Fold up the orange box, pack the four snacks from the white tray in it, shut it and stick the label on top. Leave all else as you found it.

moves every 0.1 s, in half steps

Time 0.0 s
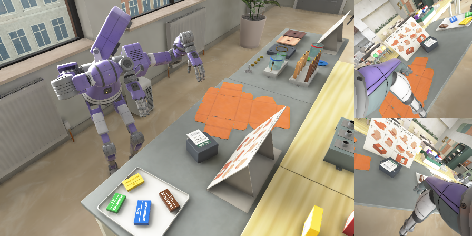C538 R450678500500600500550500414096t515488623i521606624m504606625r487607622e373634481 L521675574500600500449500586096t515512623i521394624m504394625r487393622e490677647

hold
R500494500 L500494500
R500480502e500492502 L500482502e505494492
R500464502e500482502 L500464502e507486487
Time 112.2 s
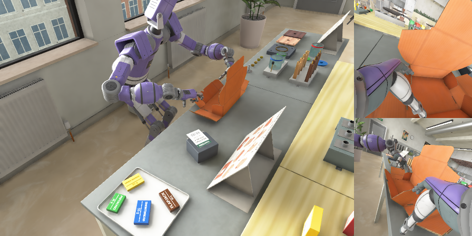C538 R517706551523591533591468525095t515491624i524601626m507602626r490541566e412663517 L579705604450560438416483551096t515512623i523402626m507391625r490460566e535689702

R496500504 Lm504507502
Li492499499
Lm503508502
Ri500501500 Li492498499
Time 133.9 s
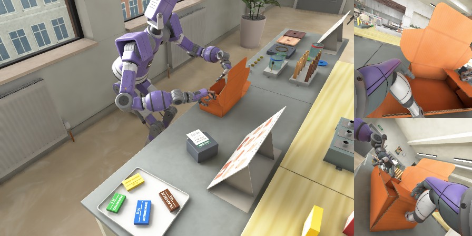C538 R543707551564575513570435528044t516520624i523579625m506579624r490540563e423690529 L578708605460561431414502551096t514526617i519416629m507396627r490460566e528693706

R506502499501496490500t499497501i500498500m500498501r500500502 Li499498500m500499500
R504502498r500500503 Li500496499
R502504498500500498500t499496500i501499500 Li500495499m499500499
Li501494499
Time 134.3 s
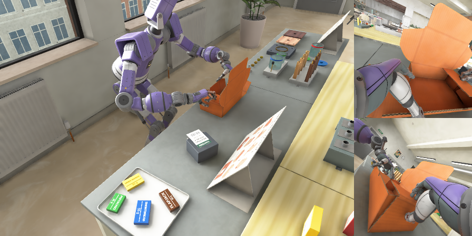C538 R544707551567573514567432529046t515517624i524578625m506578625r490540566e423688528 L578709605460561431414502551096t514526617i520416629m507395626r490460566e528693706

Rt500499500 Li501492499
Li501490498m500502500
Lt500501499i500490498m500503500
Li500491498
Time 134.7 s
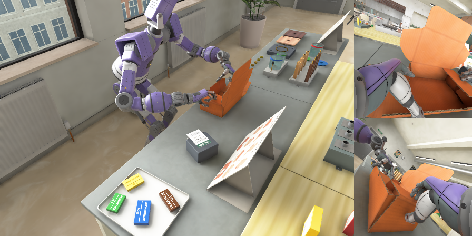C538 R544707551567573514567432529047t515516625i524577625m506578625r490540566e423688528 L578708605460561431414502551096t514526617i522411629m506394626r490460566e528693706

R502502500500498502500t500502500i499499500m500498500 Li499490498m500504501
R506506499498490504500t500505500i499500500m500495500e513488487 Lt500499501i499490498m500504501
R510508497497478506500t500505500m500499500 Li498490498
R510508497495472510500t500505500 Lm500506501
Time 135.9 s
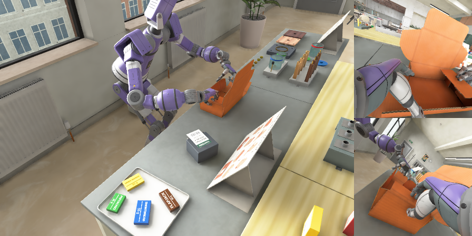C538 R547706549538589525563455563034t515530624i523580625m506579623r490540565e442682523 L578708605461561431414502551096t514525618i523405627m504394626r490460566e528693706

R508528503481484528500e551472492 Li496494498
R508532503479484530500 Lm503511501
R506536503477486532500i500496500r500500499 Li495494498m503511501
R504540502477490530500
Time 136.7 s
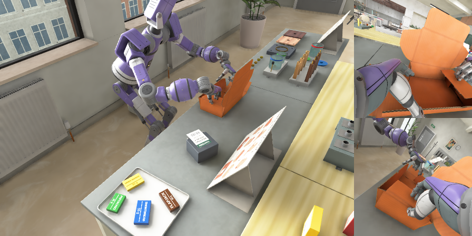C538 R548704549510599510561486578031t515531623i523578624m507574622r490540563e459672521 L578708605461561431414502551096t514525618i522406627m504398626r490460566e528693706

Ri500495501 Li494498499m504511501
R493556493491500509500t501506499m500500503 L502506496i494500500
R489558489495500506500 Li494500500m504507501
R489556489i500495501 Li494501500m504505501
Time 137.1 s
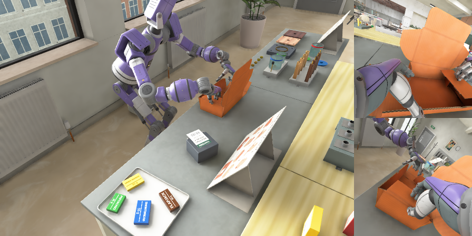C538 R548704549512599512560483578030t516533623i523579624m507576622r490541562e459672521 L578709605461561431414502551096t514525617i519408627m507404627r490460566e528693706

R491556491 Li496501500m504502501
Lt500495502i503493499m500492499
Lt501491504i504489498m499490499
Lt501490504i504488497m499490498
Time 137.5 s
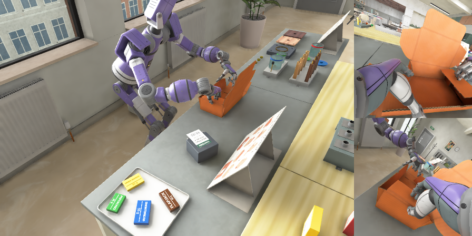C538 R548704548512599512560483578030t516534623i523580625m507577622r490541562e458672521 L577709605460561432414501551096t514522619i520405627m507400627r490460566e528693706

Rt500503499r500500499 Lt501493503i503490497
R492552495491500511500t500500499r500499500 Lt500494503i504489497
R494546495t499492501i501495501m500498503r500499502 Lt500493503i503488496
R494538495493500509500t499485502i501496501m500499503r500499504 L506500499i503487496
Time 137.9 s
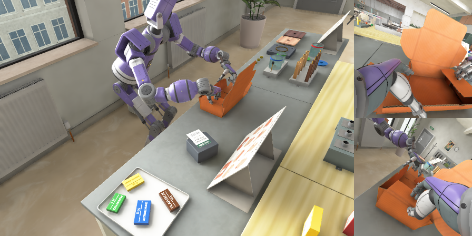C538 R548704548512598513560483578031t516532623i523580625m507577622r490540563e458672521 L577709605460561432414501551096t515515622i523400626m507394625r490460566e528693706

R496530498495500506500t499485502m500500503 L506500503t500496501i502488496
R496524500498504500500i501495500 L507494507i502488496
R494520501501510494500t500496500m499500504 L507488511t500501500
R492520503503516488500i501495499 L507476511t500503499
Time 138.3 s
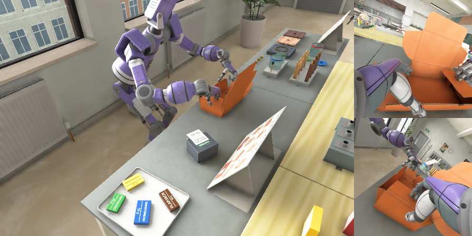C538 R548704549519597515563476574044t514518625i524578626m506576624r490540566e455674521 L578707607460561432414501551096t515512623i525390623m507394625r490460566e528692707

R490522503508522483500i500495499 L509466509502502502500i499501500
R490522503510524481500 L516460499505504508500t500501500i499504502
R492522503510524481500 L523464492511506517500t500499500
R492520503512524479500 L525468486514506521500
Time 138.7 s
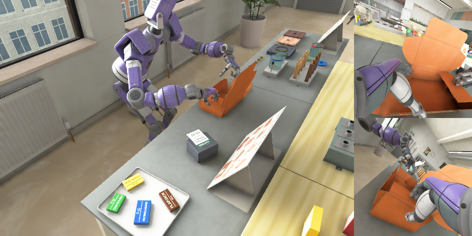C538 R547706549538591518570459559044t515518625i524575625m506577626r490540566e442678521 L582699607453561436416491554096t515513623i524394624m507394625r490460566e534688705

R492520503512524477500 L523476484514508521500
R492518505512524479500i500499501e447516507 L515486487511506515500
R492516505512526477500m500498500 L508492495507504509500
R492514505512524477500m500497499 L502498498
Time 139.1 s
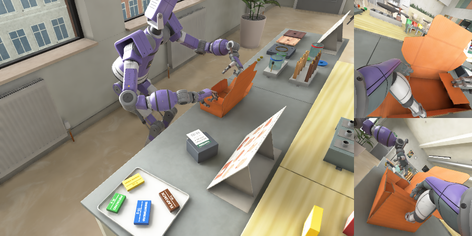C538 R546707550557580518570441541045t515518625i524576626m506578627r490540566e430682522 L584695605444560443420479556096t515512623i524394624m507394625r490460566e541683698

R493512505510524479500
R495510506508520483500i499498500
R496508504507512487500m501497499
R498506504505508492500m501497499
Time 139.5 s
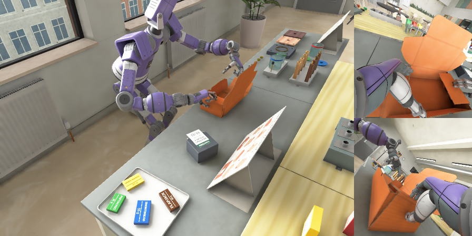C538 R545708551568571515566431529044t514517625i523576626m506577626r490540566e424686526 L584696605444560443420479556096t515512622i524394624m507394625r490460566e541683698

Rm500497498
Ri500499499
Rt502500499
hold
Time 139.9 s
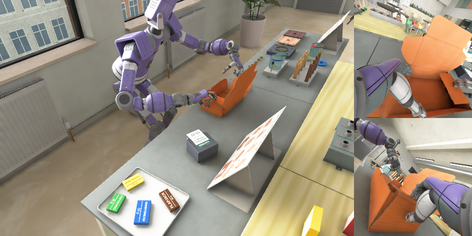C538 R545708551569571514566430528044t514517624i523576625m506576625r490540566e424686526 L584696605444560443420479556096t515512622i524394624m507394625r490460566e541683698

hold
Rt502500500m500499500
Rt502501501 Lt500504499i499487494m497486497
Ri501499501 Lt499513494i499488494m498481494
Rt503501501 Lt499515493i499489494m498483494
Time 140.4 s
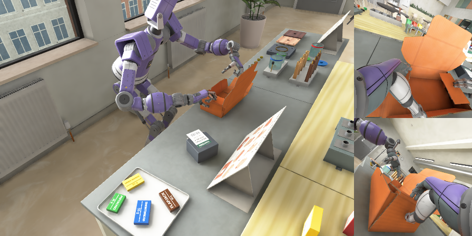C538 R545708551569571514566430528045t514517624i523576625m506576625r490540566e424686526 L584696605444560443420479556096t515517621i523385620m505383623r490460566e541683698

Li500489494m499488496
Li501489493m500493498
Rt502501500 Li501492495m500494498
Lm500496499
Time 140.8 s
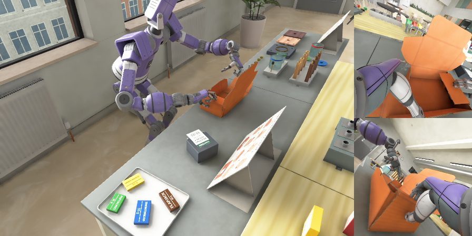C538 R545708551569571514566430528044t515517625i524576626m506576625r490540566e424686526 L584696605444560443420479556096t514528615i524372612m504369618r490460566e541683698

Ri500499499m500499500
Rt502501499
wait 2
Rt502501500i499498500
hold
L500502498
L500508496504500498500
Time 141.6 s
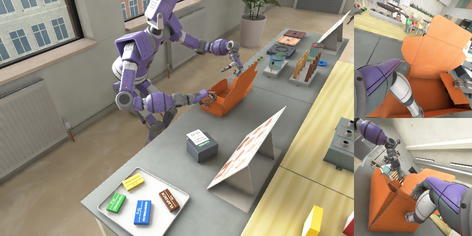C538 R545708551569571514566430528045t515517624i523577625m506577625r490540566e424686526 L584696605444560443420479556096t514528615i524372612m504367618r490460566e541683698

L503516490508502495500
Rm500498500 L501524486511502489500
R500504500i500498500m500498501 L500528482513502489500
L496522480511502491500
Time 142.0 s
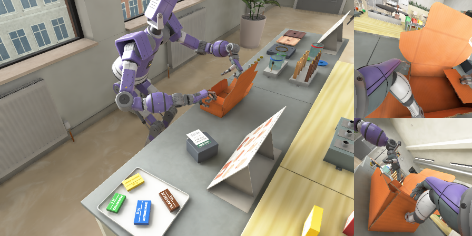C538 R545708551569571514566430528045t515517624i524577625m506577626r490540566e424686526 L584701602448568449419480555096t514528615i524372612m504367618r490460566e542683695

L492516479509502493500
Rt501502501 L487510483
L487508485
L489508489
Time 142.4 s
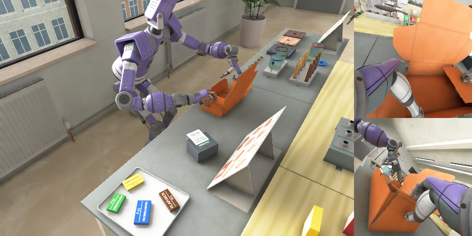C538 R545708551569571514566430528044t515517625i524576625m506577626r490540566e423686526 L582703599449571451419480555096t514528615i524372612m504367618r490460566e542684693

Rm500498499 L492510497
L492510503m500499499
L491510507i498501500
L489510509i496503502m501500500
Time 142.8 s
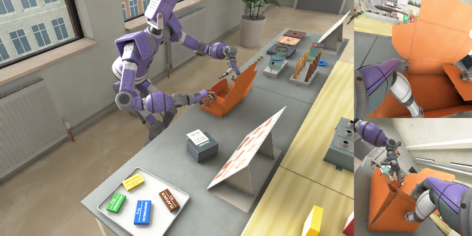C538 R545708551569571514566431528044t515518625i524577625m506577625r490540566e423686526 L580705599450571451419481556096t514528615i526370611m504365617r490460566e541685694

Rt501501499 L487512511i494505503m501502501
L487512511i492506504m501503502
L489512509500500500500i491507504m501506504
L491514507496500498500i491507504m502509505
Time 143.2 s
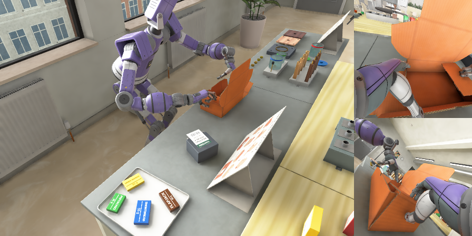C538 R545708551569571514566430528044t515517624i524576625m506576625r490540566e423686526 L578706601451571450419483556096t514528615i523376614m503365616r490460566e539686697

Ri500498500 L493516505494502495500i492506503m503511507
Rt500502500 L496518504495502493500i494503502m504512507
L498516502495500492500i495498499m505511507
L496518502493500491500i496493495m507510505
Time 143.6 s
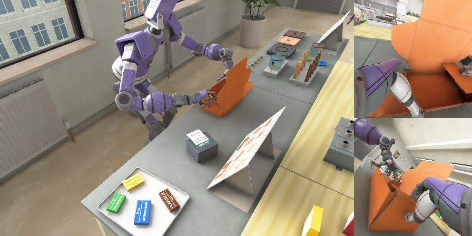C538 R545708551569571514566430528044t515517624i524576625m506576625r490540566e423686526 L578708601457572446418493556096t514528615i523378617m503368619r490460566e536688700

L496516502495500493500i497487490m508508504
L498514502496500496500i497491493m509507502
Rt501502500 L498510500498502498500m509506501
Li494493494m509507502
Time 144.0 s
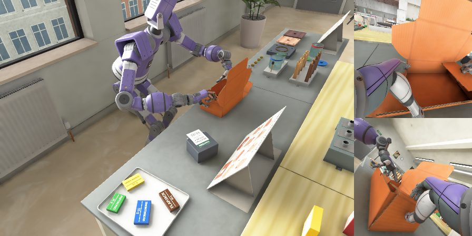C538 R545708551569571514566430528044t515517624i524576625m506576625r490540566e423686526 L577710601460572443418499557096t514528615i525375614m505367617r490460566e534690702

Lt500497502i493493494m508507503
Li491493494m507507504
Li490493494m506507506
Ri501499500 Li489493494m506508507
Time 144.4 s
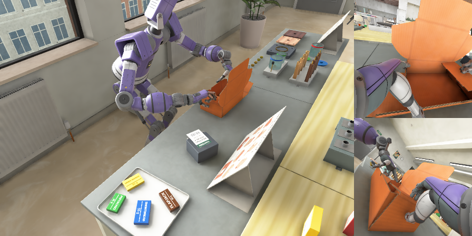C538 R545708551569571514566430528044t515517624i524576625m506576625r490540566e423686526 L577710601460572444418499557096t514527617i525372612m505364616r490460566e534690702

Lt500490505i488494493m505509507
Lt500488506i488494493m505512508
Li488494493m505515507
Ri500499500m500499500 Lt500494503m506512506
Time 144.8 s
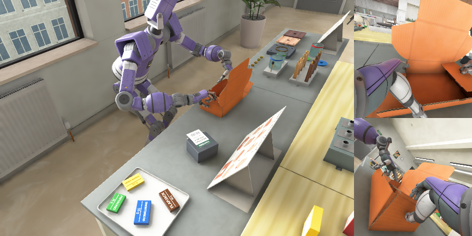C538 R545708551569571514566431528044t515517624i524576625m506576625r490540566e423686526 L577710601460572443418499557096t515518621i523372612m503365618r490460566e534690702

Li489494493m508508503
Ri499499500 Li490494493m509508503
Li491493493m510508503
hold
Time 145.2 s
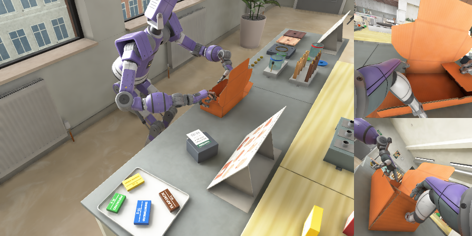C538 R545708551569571514566431528044t515518624i524576625m506576625r490540566e423686526 L577710601460572444418499557096t515518621i523372612m503365616r490460566e534690702

hold
Rt502501501
R502502500500496502500t501508499i500496499m500496499
R504502498497490506500r500500499 L500508498502500504500
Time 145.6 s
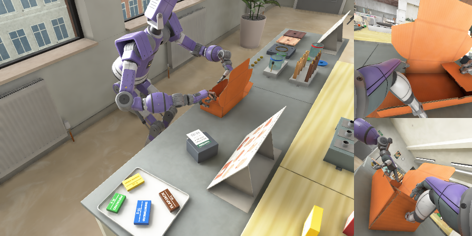C538 R545708551568572515566431529043t515518625i524576625m506576625r490540566e424686526 L577710601460572444418499557096t515518621i523371611m504364615r490460566e534690702

R508502499497486510500i500496500r500500498 L500506498501500506500
R508498497497484510500t500506499m500496499 L500506500503500506500
R508498497495482512500 L500506500503500506500
R508500497493482513500t500506500i500497500m500497500r500501499 L500508500503500506500
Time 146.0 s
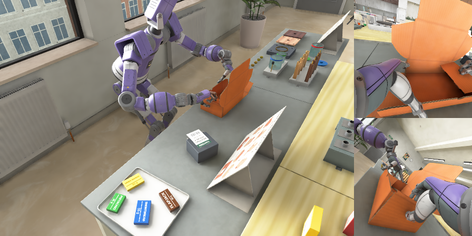C538 R546708550559578520567438541037t515521624i524573625m506573624r490540564e428685525 L577709601459572444418497557096t515517621i524370611m504363615r490460566e534690702

R508504497493482515500t500506499 L500508500503500506500i500500499m500506505
R508506497493480515500t500506499i500497499m500497500 L500508500505500508500i500497498m500510507
R508504499493480515500t500506499i500497499m500497500 Lt500496501i499495495m499512508
R510504499490480521500m500497500 L500506500t500495502i496493494m500514509
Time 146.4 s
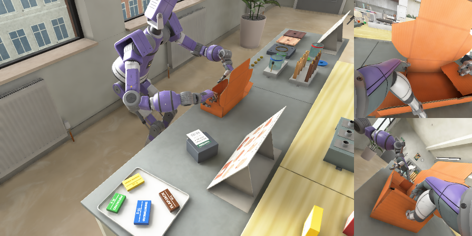C538 R546709550548584523567447552032t515524624i524571625m506571624r490541563e435683523 L577710601458572445418495557096t515517621i528371611m503366618r490460566e535689701

R510506499488482523500 Lt500494502i492493493m501514507
R510506497486482525500 Li488493493m504513506
R508506499486484523500
R506506499488488517500t499504499i500498500m500498500
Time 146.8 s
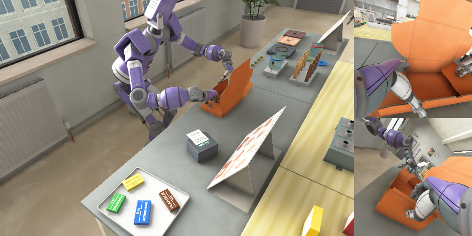C538 R547710550529594519566466567029t516526624i524570625m506570624r490541563e446679521 L577709601458572445418495557096t515513622i527369610m501368619r490460566e535689701

R504506498493494509500 Li495502502m506498498
R502504498t498503500m500498500 Li493502501m509498497
Rt498503500i500498500m500498500 Li491501500m512498497
Li489498497m513500498
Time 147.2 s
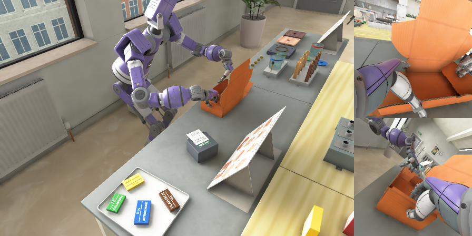C538 R547710550526595518566469569027t515526624i524568625m506569624r490541563e448678521 L577710601457572445418494557096t516513622i526372612m504364615r490460566e535689701

Rt499504499i500497500m500498500 Li487493493m512502501
Rm500498500 Lm511505504
Rt499505499
Rm500498500 Li497504503m499507506
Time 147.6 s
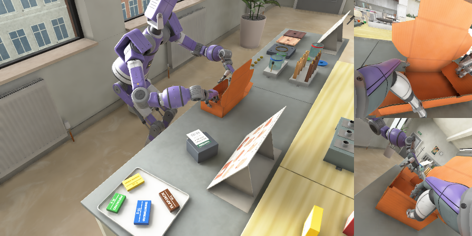C538 R547710549526595518566469569026t515527624i524568625m506568625r490541563e448678521 L577710601457572445418494556096t516513622i526369610m505361614r490460566e535689701

Li495504503m498513509
R504504496495496508500t499505499i499497499m500497499 Li493504503m498516510
R508506495488492517500t500507499i499496499m500496499r500500499 L500508498503500506500i492499498m500518509
R508504497486492521500t500507498m500496499 L502510498i491494494m502516507
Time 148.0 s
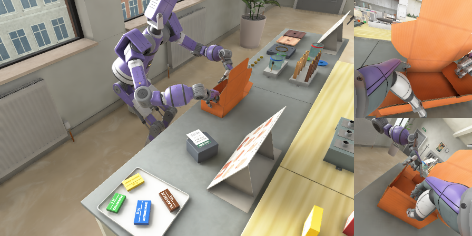C538 R548710549518597514565478572023t515529623i523566624m506566624r490541563e452677521 L578709601457572445417494556096t516512623i525375615m501369619r490460566e535689701

R506504499486494519500t500508499i500496500 L502512500503500506500i490493494m505512505
R506504499486494517500t499509498i500496500m500497500
R506504499488494517500t499510498m500497500r500500499 L500512500505500508500
R504504498491496511500t499511497i499495499m500495499
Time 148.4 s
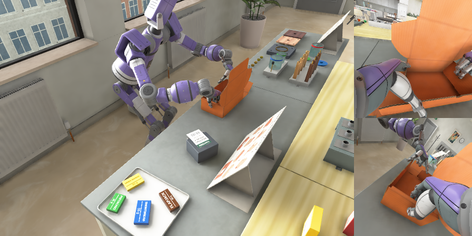C538 R548711548505600506564493577017t515531623i523563625m506563624r490541562e460673522 L578709601457572446417493556096t516512623i525374614m501368618r490460566e535689701

Rt499512497i499494499m500495499
R500504496502500498500t499513496i499494498m500495499
R497506492507500495500t500514496i500494499m500495499r500500499
R497506494507500495500t500515495i500494498m499494498
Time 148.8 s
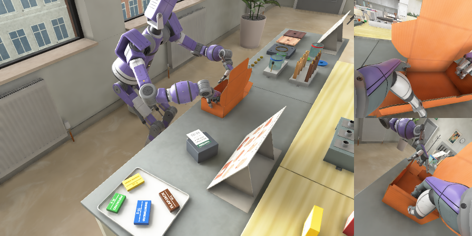C538 R547711547506600507563491577008t515537622i523560624m507560624r490541561e459673522 L578709601457572446417493556096t516512623i525374614m501368618r490460566e535689700

Ri499493498m499494498
Rt500512496i499493498m499493498
Rt500513496i499492498
Rt500515494m500493497r500501499
